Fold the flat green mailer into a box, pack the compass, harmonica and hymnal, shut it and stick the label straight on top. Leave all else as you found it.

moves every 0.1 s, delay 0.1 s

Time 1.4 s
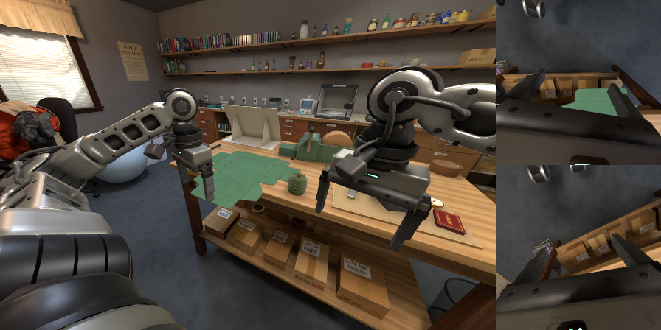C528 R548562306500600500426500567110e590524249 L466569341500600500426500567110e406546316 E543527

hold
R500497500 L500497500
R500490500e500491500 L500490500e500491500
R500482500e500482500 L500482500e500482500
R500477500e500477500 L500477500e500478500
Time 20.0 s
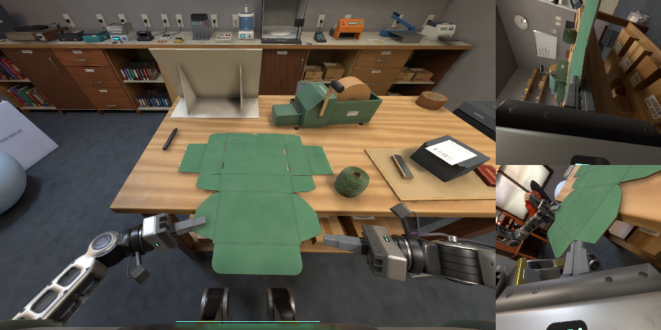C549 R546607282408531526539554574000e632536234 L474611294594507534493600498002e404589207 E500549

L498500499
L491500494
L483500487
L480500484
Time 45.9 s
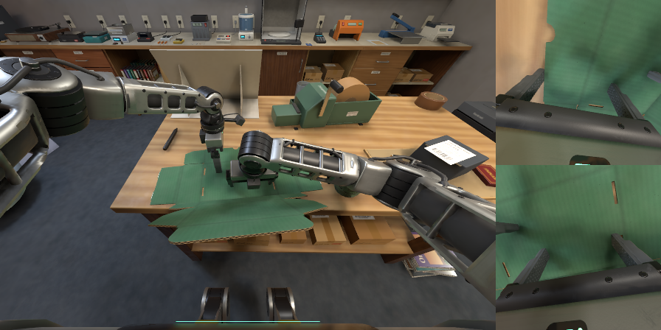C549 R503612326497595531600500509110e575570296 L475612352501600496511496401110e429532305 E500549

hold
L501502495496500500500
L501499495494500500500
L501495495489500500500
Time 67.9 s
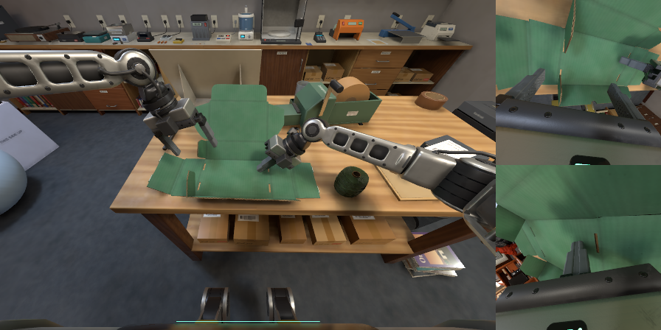C549 R510611340434576502576566499000e597562289 L462585335532595499595468497110e395522285 E500549

L452521503500500504500
L459499503500500510500e492491489
L468478503500500513500e498481494
L483480502500500510500
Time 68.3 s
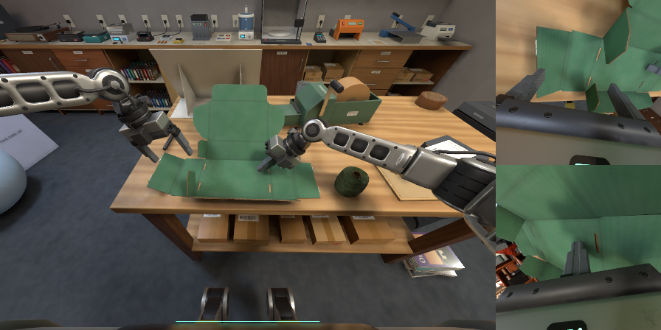C549 R510611340435576502576565499000e597562289 L443591335526597499596474497110e388525278 E500549

L494493501
hold
hold
L497522502499500486500
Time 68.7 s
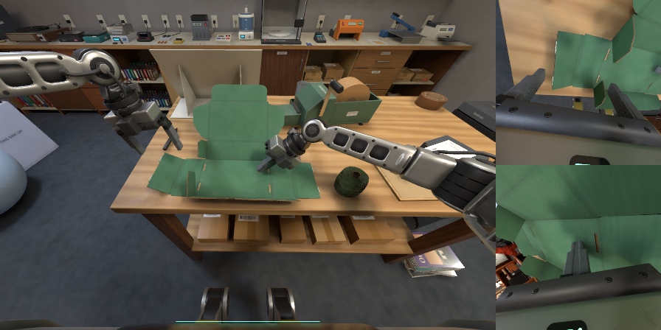C549 R510612340435576502576565499000e597562289 L439586336518598500598482497110e388521278 E500549

L494541501499500473500
L500540500499499468500
L514526501499499468500
L524511501499499477500
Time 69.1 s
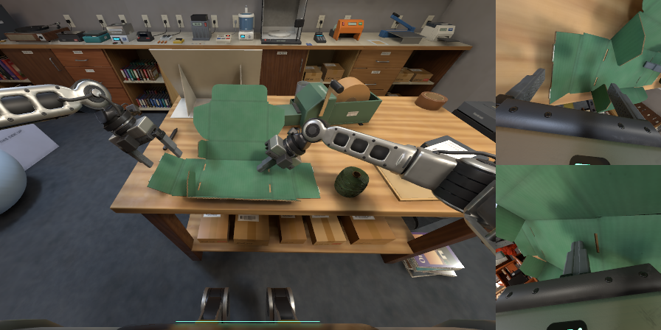C549 R510612340435576502576565499000e598562289 L438598335548588498588452498110e384532273 E500549

L528499501500499488500
L527489501500500498500
L523484500500500506500
L521483500501500510500
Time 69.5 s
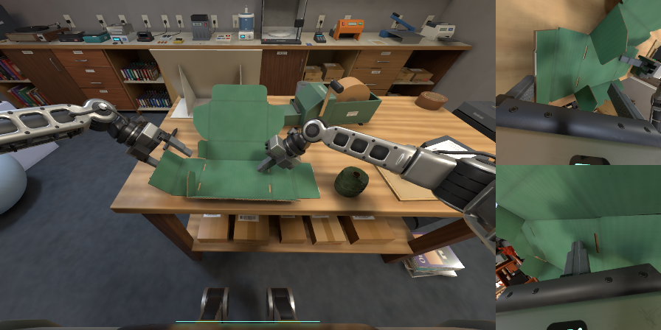C549 R510612340435576502576565499000e597562289 L450597335564577498577436499110e385535275 E500549

L522484500500500512500
L524487500500500512500e515479518
L525489500500500511500
L525493500500500511500
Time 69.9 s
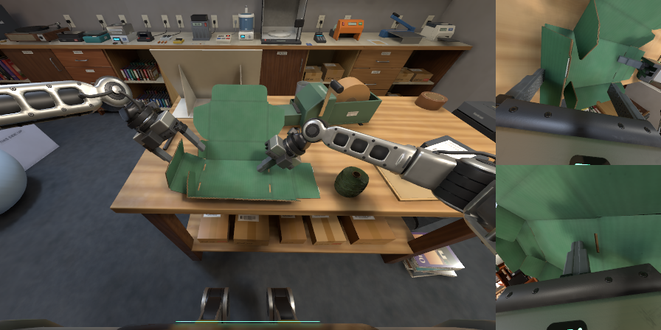C549 R510612340435576502576565499000e597562289 L458591335551586499586449498110e389529279 E500549

L520498501500500510500
L495508501
L467516502
L451518503500500503500
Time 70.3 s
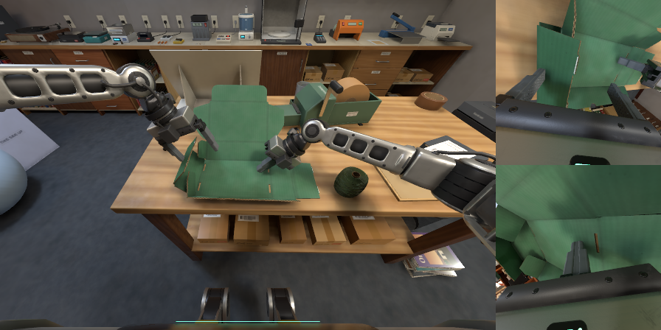C549 R510612340435576502576565499000e597562289 L461590335538592499592462498110e392525282 E500549

L449512503500500509500
L458491503500500514500
L469473502500500516500
R498513498 L484478502500500511500e503482499
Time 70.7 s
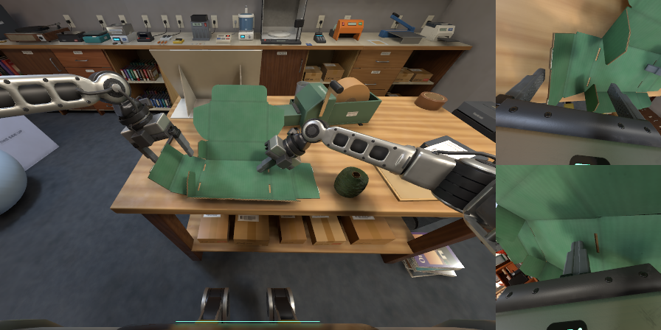C549 R510612340435576502576565499000e597562289 L444592336528596500596472498110e388524278 E500549

L495492501
hold
hold
hold
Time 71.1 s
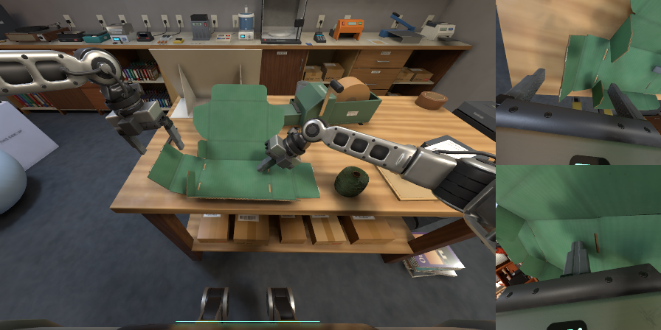C549 R510611340435576502576565499000e597562289 L440585335518598500598482498110e389519278 E500549

hold
L509499499497484504481
L518496496494468507464
L523495495493463508500
L524497495493463507488
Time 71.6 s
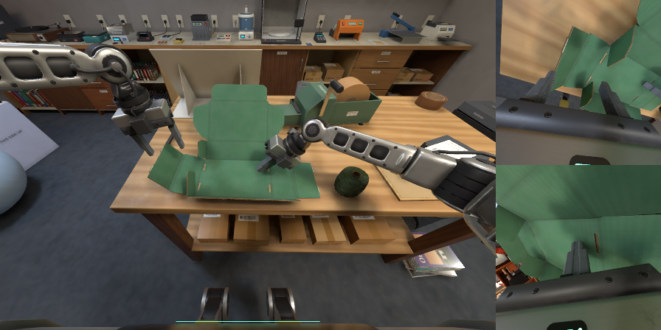C549 R510611340435576502576565499000e597562289 L446584334510599498593491535074e394516282 E500549

L529502496494462504500
L535509497495461502500e524492518
L541517498496462500500e527496520
L545523499497463498500e527502520
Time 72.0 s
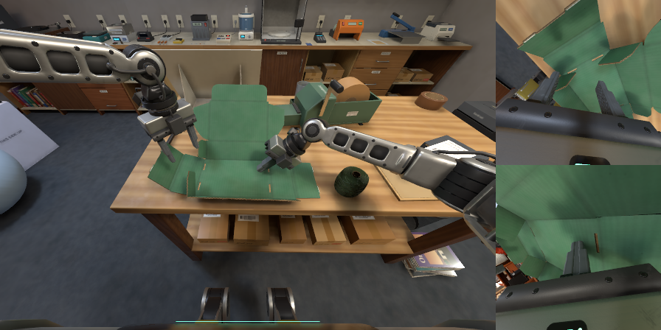C549 R510612340435576502576565499000e597562289 L461587332508600496559499581065e404513290 E500549

L544530499497465497500e527507519
L538535500498470497500
L523543501499482498500
L508548501500493499500
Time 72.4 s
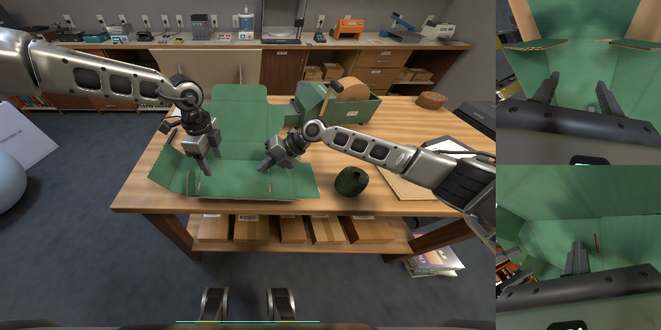C549 R510611340435576502576565499000e597562289 L477599331513599497522500597065e413515297 E500549

L501540501
L500526501
L499512502
hold
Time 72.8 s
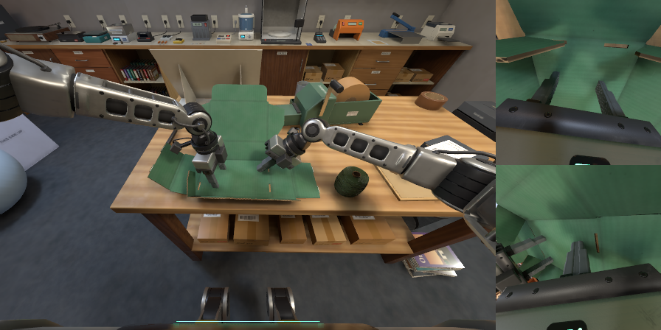C549 R510611340435576502576565500000e597562290 L478612332513599498519500598065e417523300 E500549

hold
R499494499498500498500
R502475500497501497500e504483505
R513464507496504496500e508475505
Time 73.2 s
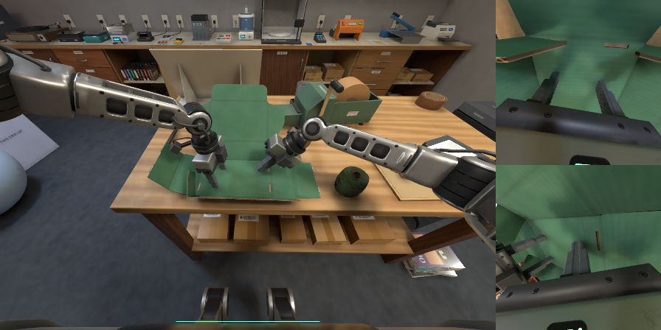C549 R510607339436577501577564498000e598559290 L478612331513599498519500598065e417523300 E500549

R525465513495507493500
R531470516494509492500
R534473518493509491500
R535479521494508490500
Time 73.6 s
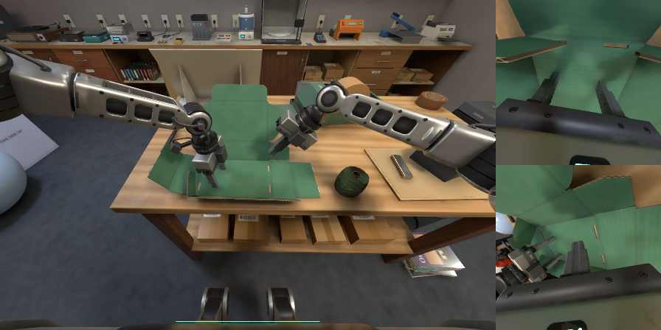C549 R521594345444583502582555485000e601551291 L478612331513599498519500598065e417523300 E500549

R533487526495506490500
R527503531498500491500
R520518535502494493500
R516527536504492493500
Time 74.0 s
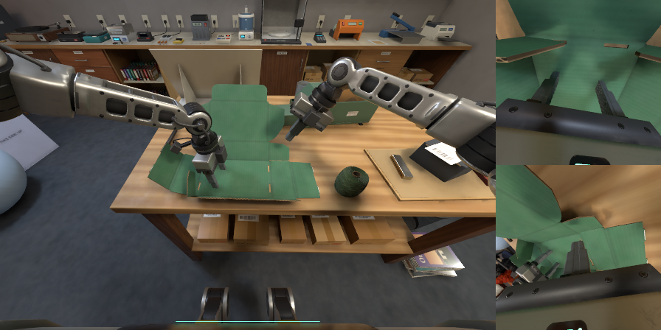C549 R535592358457590500589542481000e595545296 L478612331513599498519500598065e417523300 E500549

R514527534504492494500
R508518521502495496500
R503508508501498498500
hold
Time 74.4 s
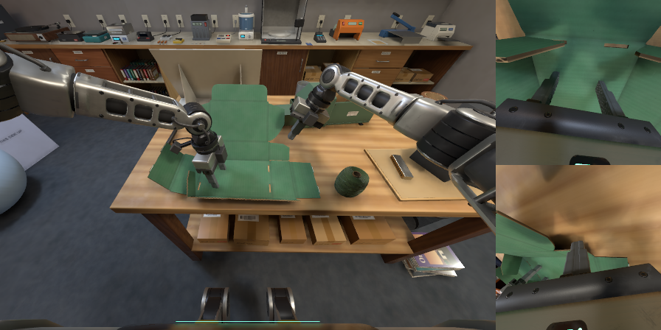C549 R539599367462593500592537489000e586546301 L478612331513599498519500598065e417523300 E500549

hold
hold
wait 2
R499503502
hold
